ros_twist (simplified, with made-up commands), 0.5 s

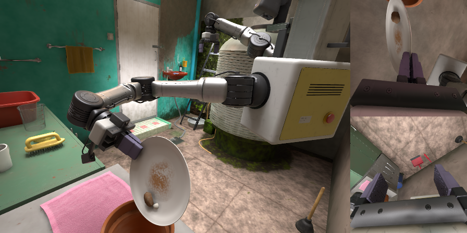R 593 72 520, 0 0 -100, 0 -100 0, 94. L -92 585 270, -58 -69 -44, 80 -57 -17, 3. Base. Camera -454 614 497, 89 -30 -35, -29 -95 7

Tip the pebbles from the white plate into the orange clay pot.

right_twist: {linear: {x: 0.000, y: 0.000, z: 0.000}, angular: {x: 0.00, y: 0.00, z: 0.00}}
right_gripper: {position: 0.094}
left_twist: {linear: {x: -0.034, y: 0.060, z: 0.011}, angular: {x: -0.48, y: -0.26, z: 0.00}}
left_gripper: {position: 0.000}
cmd_vel: {linear: {x: 0.000, y: 0.000}, angular: {z: 0.000}}
